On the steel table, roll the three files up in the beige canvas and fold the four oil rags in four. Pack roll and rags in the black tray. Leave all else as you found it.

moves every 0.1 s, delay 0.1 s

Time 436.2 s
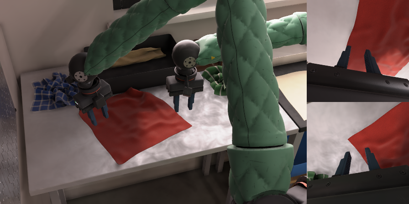C542 R525723489500600500403500477036e650648495 L458724475511599503573490568035e548586451

R501499501 L515498484498483501500
R501499500501499500500 L515498483498483501500e517506508
L515498483499484502500
R501498500500499500500 L515498483499483502500
L515498483498483502500
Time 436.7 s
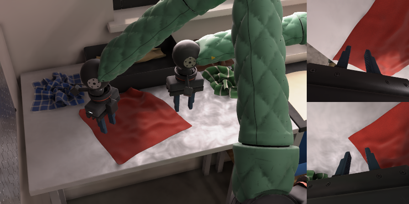C542 R525723489500600500403500475036e650648496 L466724466507600504548493587035e559586452

R501499501500499501500 L515499484498483501500
R501499501 L515499484498483501500
R501499501500499500500 L514498484499483502500
R501499500 L515498483499483502500
R502499500500499500500 L515499483498483502500
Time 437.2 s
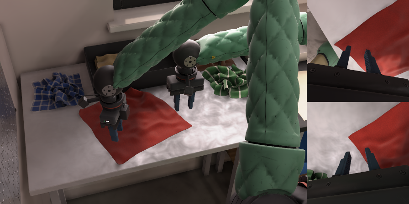C542 R525724490500600500404500473036e650649496 L473724458503600503518497598035e572589454

L514499484498484501500
R501499501500499500500 L513499486498486501500
L510498489499488501500e512509506
L508498491499491501500
R501498499 L505498494500495500500
